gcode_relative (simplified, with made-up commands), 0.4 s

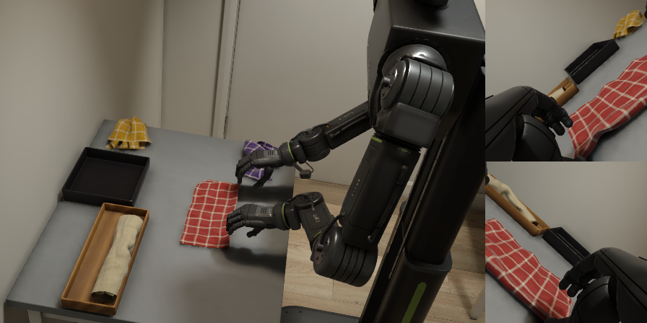R 337 -119 62, 37 11 -92, 91 14 38, 34, tips 12 16 105, 18 63 106, 3 63 106, -11 63 102, -23 65 92. L 329 56 60, 36 -7 -93, -93 5 -37, 35, tips 12 -16 104, 18 -64 105, 3 -63 105, -11 -63 102, -23 -66 92. Base. Camera 286 1093 1111, 5 -78 -63, -98 -14 11

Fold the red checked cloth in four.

T1 G91 G1 X6.9 Y7.6 Z11.7 A-2.0 B5.0 C12.0 S42.0
T1 M100 (thumb) -0.1 -1.2 0.0
T1 M100 (index) 0.0 1.4 0.0
T1 M100 (middle) 0.0 1.4 0.1
T1 M100 (ring) 0.0 2.2 0.0
T1 M100 (little) -0.1 2.3 0.1
T2 G91 G1 X1.3 Y26.9 Z18.9 A1.5 B4.2 C-4.5 S36.1
T2 M100 (middle) 0.0 -0.9 0.0
